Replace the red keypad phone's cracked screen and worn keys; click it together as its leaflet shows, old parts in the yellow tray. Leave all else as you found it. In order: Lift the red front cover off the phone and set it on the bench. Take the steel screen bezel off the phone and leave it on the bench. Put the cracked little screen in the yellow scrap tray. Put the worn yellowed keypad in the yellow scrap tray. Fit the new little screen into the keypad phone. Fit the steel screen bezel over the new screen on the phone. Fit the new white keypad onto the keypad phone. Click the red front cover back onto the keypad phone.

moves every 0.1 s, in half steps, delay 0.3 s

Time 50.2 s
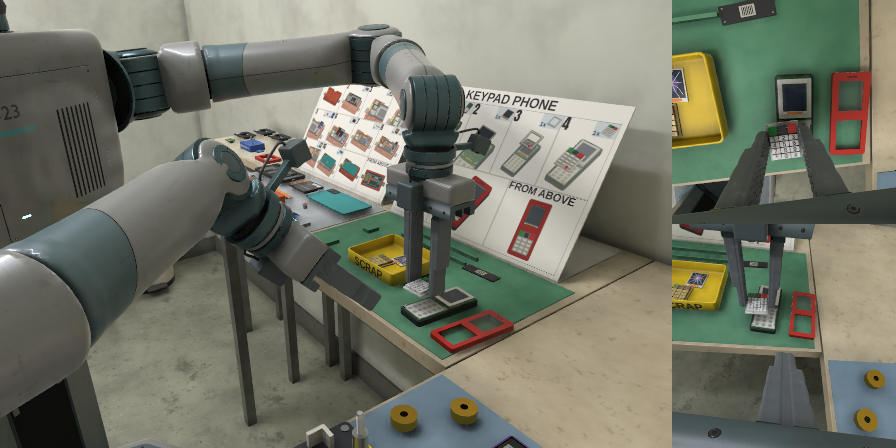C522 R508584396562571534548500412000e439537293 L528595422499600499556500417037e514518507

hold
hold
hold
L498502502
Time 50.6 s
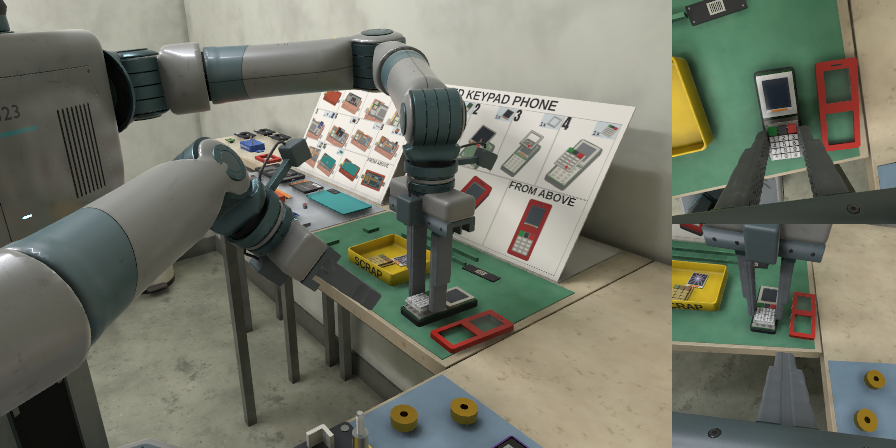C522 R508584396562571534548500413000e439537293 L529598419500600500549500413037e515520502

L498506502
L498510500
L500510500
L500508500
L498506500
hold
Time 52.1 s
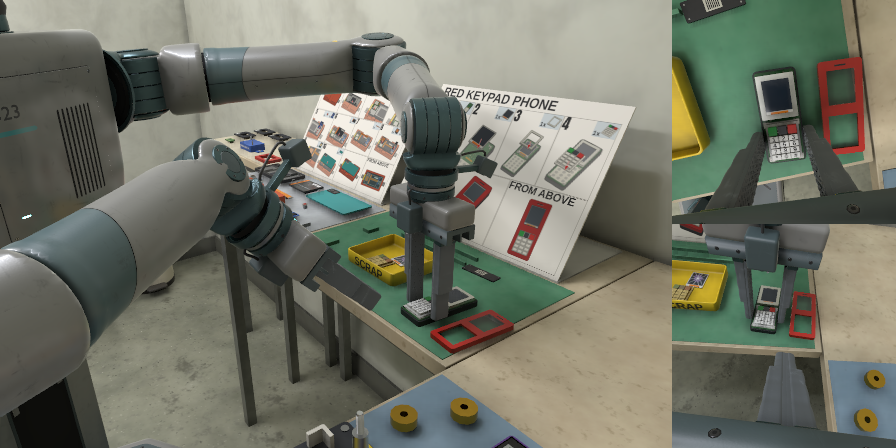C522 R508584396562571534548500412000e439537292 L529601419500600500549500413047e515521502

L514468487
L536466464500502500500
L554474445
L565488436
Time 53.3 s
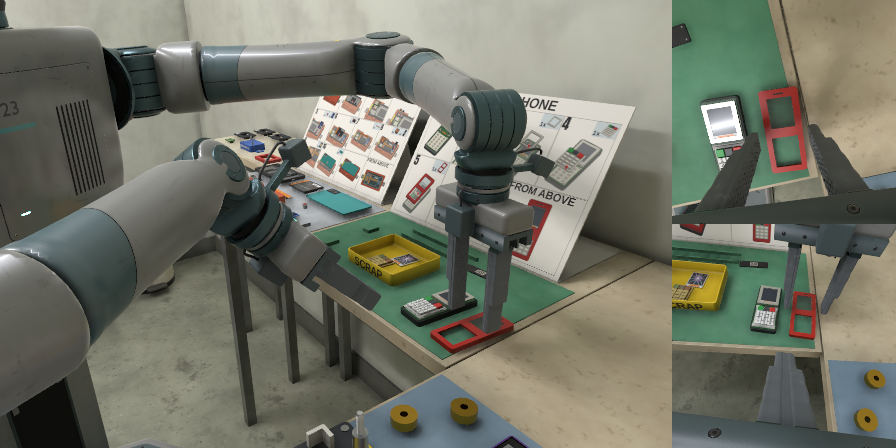C522 R508584396562571534548500413000e439536293 L543597406500600500548500412058e516520487

hold
L500506500
L500516500
L498524500
L498524500
L498518500
L498512500
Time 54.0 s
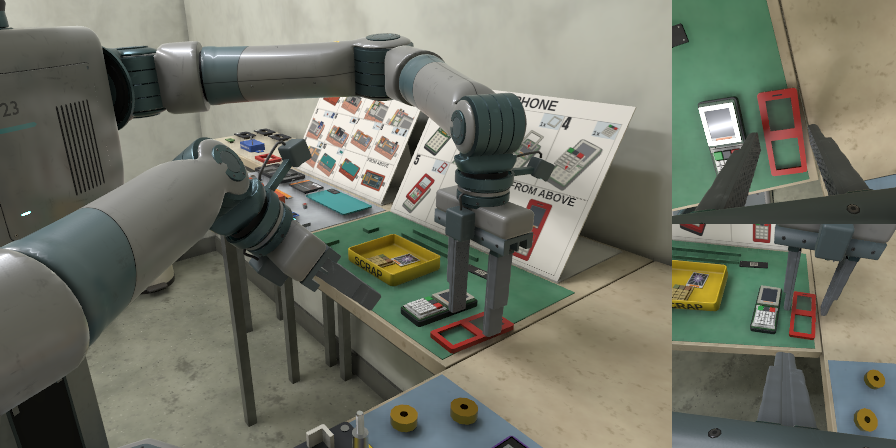C522 R508584396562571534548500412000e439536293 L543599406500600500548500412058e516521487

L498506500
hold
L498500500
L498498500500500500460
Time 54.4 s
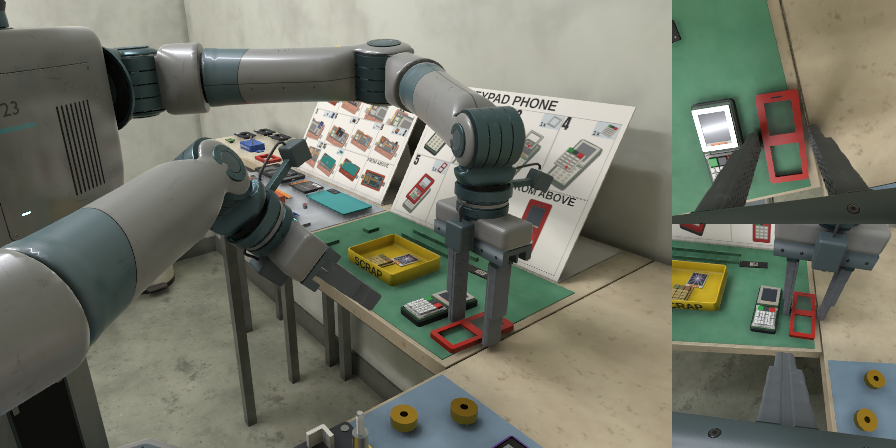C522 R508584396562571534548500412000e439536293 L543603406500600500548500412058e516523486

L498498500500500500460
L498498500500500500460
L498498500500500500490
L498492502500500500490
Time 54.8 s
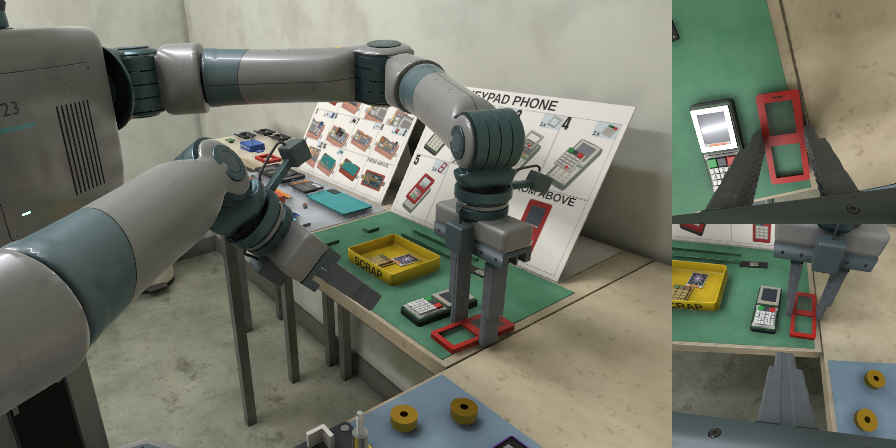C522 R508584396562571534548500413000e439536293 L543603406500600500548500412047e516524486

L496478503500500500490
L489464516
L475456539
L464462564e495476568
L456478578e493480577
L459496573500498502500e491492571
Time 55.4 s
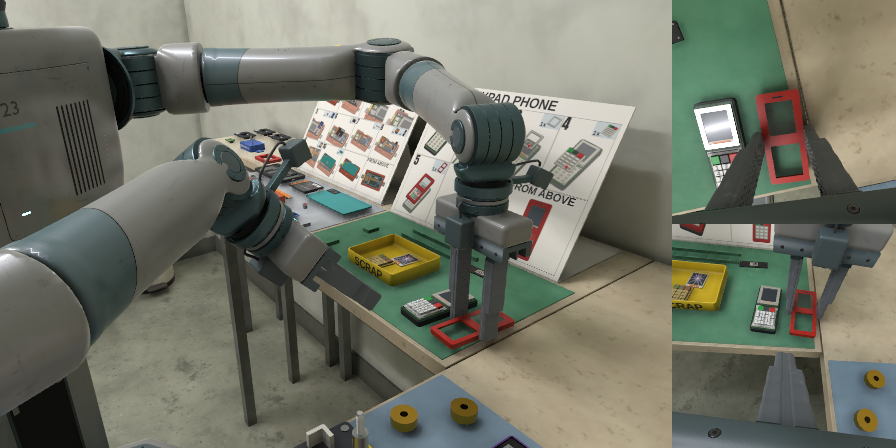C522 R508584396562571534548500413000e439536293 L542600406500600500548500412048e516522487

L470506555e493506550
L480510532e497510525
hold
hold
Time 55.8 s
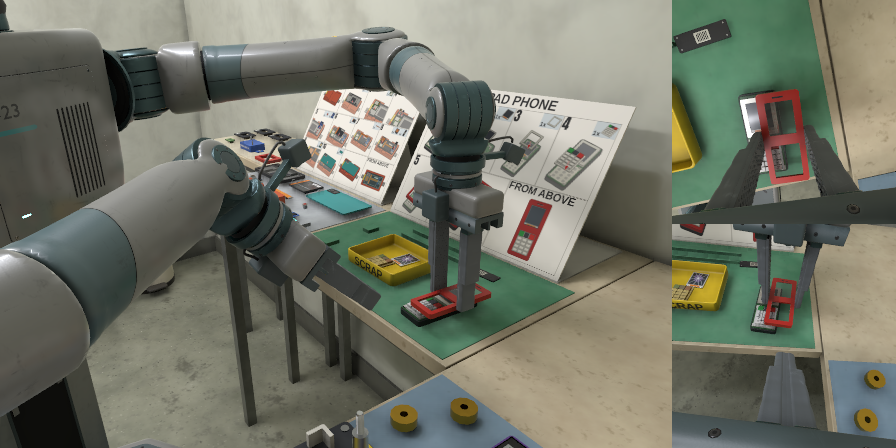C522 R508584396562571534548500413000e439537292 L536596418501600500549499413048e515519500

hold
hold
L498502500
L498506500
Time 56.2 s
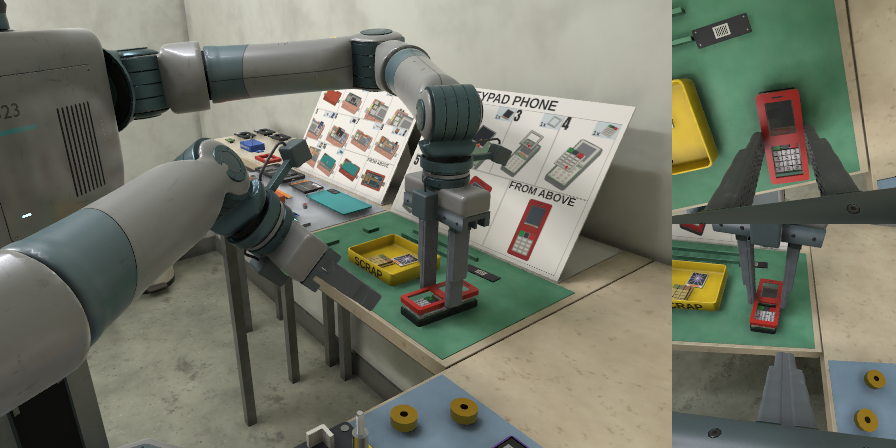C522 R508584396562571534548500412000e439537292 L534598422500600500549500413048e515519504

L498512500
L498514500
L498512500
hold
L498502500
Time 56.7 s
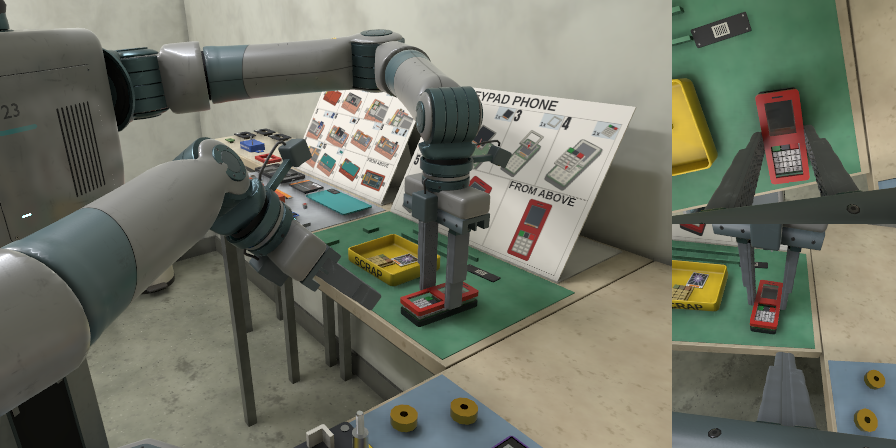C522 R508584396562571534548500413000e439537293 L534598422500600500549500413048e515520504

hold
hold
hold
L498508500
L498516500
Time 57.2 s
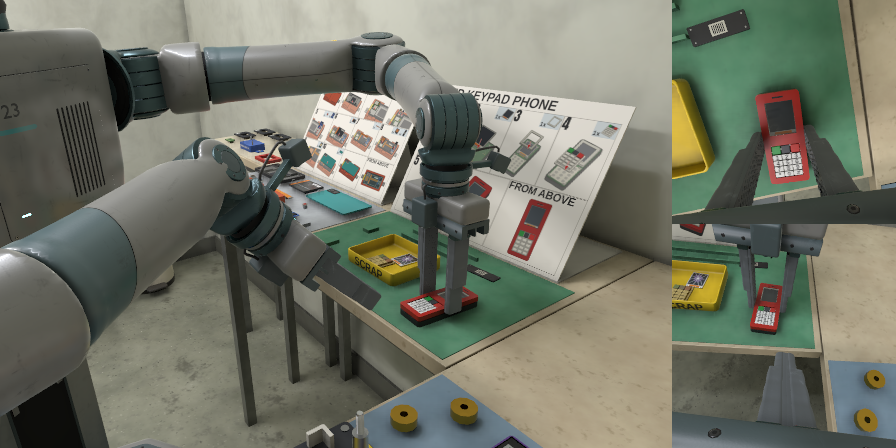C522 R508584396562571534548500413000e439537293 L534600422500600500549500413048e515521504

L498522502
L498528502
L498530502
L498526502
L498516502
L498504502
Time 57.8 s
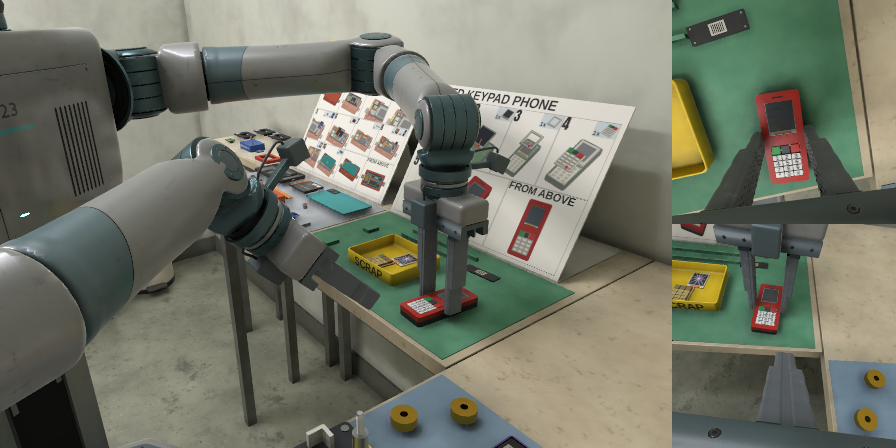C522 R507584396562571534548500413000e439537293 L534601422500600500549500413048e515522504

L498496502
L498490502
hold
L496490501
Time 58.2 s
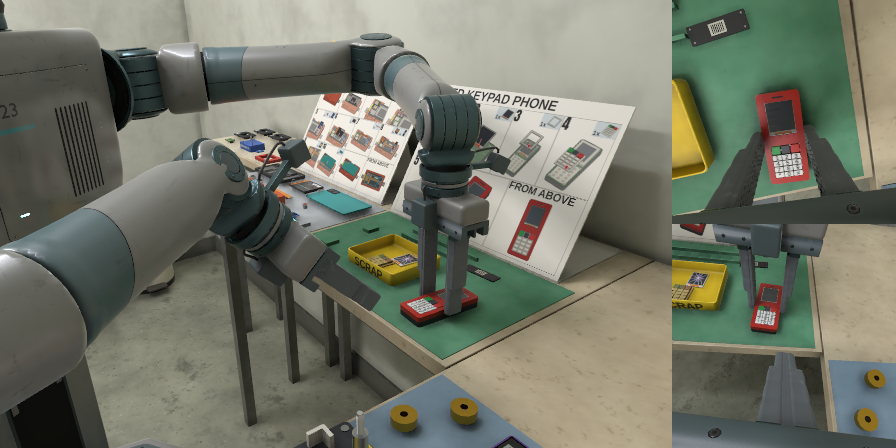C522 R508584396562571534548500413000e439537293 L534601422500600500549500413048e515522504

hold
hold
hold
hold
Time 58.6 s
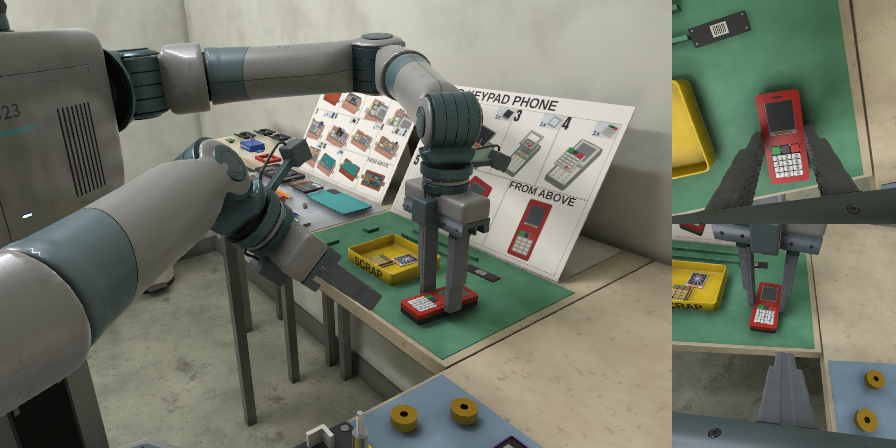C522 R508584396562571534548500412000e439537292 L534600422500600500549500413048e515521504

L500500500
L498504500
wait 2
L498500500
L498500500500500500510
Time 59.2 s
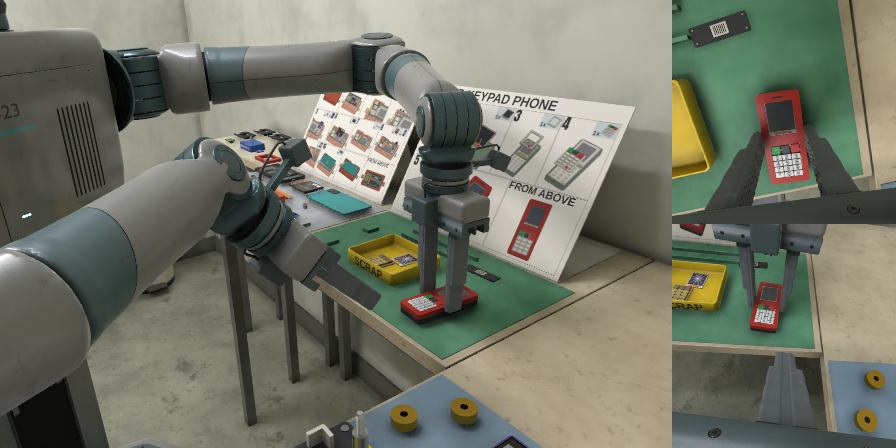C522 R508584396562571534548500412000e439537293 L534600422500600500549500413048e515521504

L498500500500500500508
L498498500
hold
R498498500500500500540 L498496500
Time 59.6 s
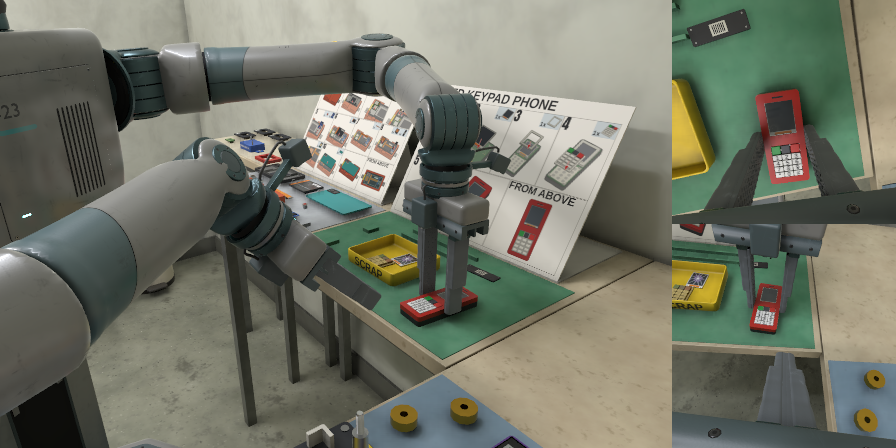C522 R508584396562571534548500413000e439537293 L534601422500600500549500413058e515522504

R498498500500500500540 L498484500
R498498500500500500540 L496468501
R498498500500500500540 L489442506e497466507
R498498500500500500540 L476420515500500498540
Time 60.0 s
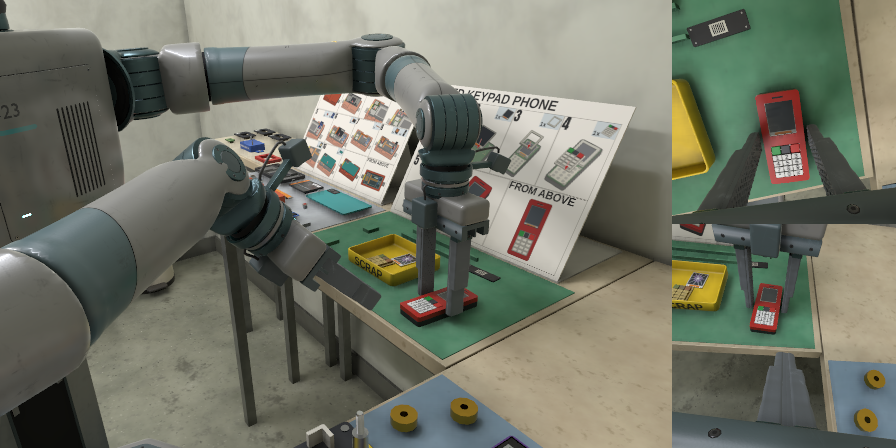C522 R508584396562571534548500413003e439537293 L534601422500600500549500413056e515522504

R498498500500500500540 L453408532500500500540
R496498501500500500540 L433408546500500500540
R496498501500500500517 L424424551500500500534
L428438551
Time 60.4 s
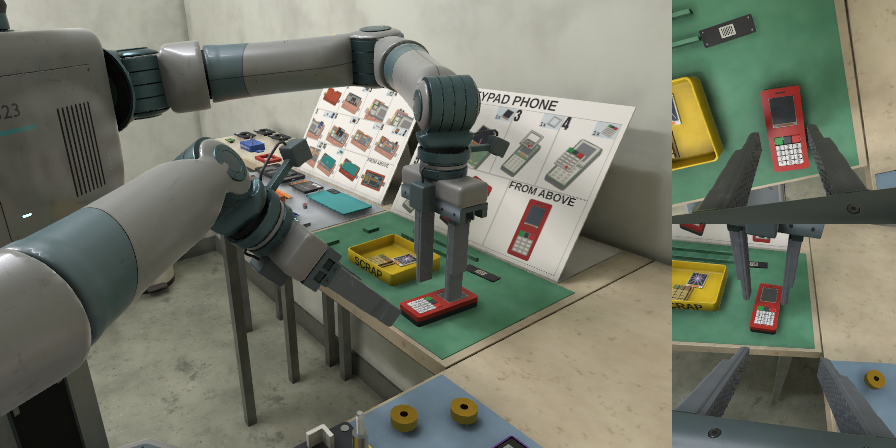C522 R508584396562571534548500413083e439536293 L533593423500600500549500413064e514517506

L443458540502500502500
L459472528
L476484515
hold
